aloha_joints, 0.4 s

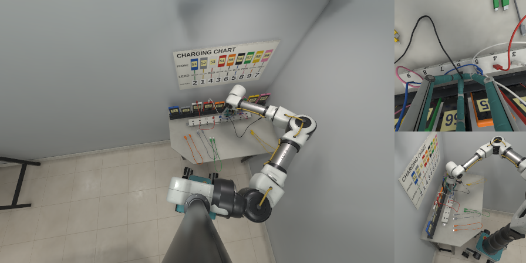R joints 95 33 -112 100 88 -68 -1, 600 -117 69, 4 1 -100, 37 93 3, 0, tips 0 -1 198, 1 5 200, -6 5 197. Torso joints 430. Base. Camera 35 5 1079, 35 7 -93, 20 -98 0
[1.652, 0.567, -1.960, 1.739, 1.536, -1.192, -0.016, 0.00, 0.000, -0.001, 0.198, 0.001, 0.005, 0.200, -0.006, 0.005, 0.197, 0.430, 0.000, 0.000, 0.000]

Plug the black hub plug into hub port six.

[1.669, 0.562, -1.976, 1.741, 1.554, -1.187, -0.016, 0.37, 0.000, 0.027, 0.183, -0.036, -0.021, 0.173, 0.030, -0.016, 0.176, 0.428, 0.000, 0.000, 0.000]
